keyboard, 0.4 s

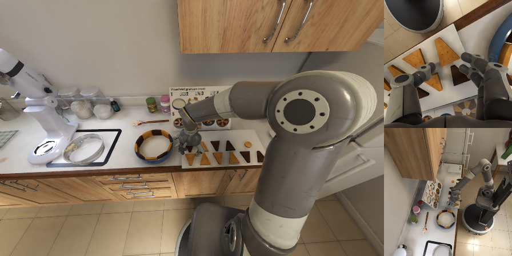R -6 634 410, 0 100 0, -89 0 47, 55, tips 0 -41 176, 30 38 178, 0 37 178, -30 124 157. Base. Head 11 47. Camera 695, 0 73 68, 100 0 0

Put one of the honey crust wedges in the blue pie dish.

> f22 s1
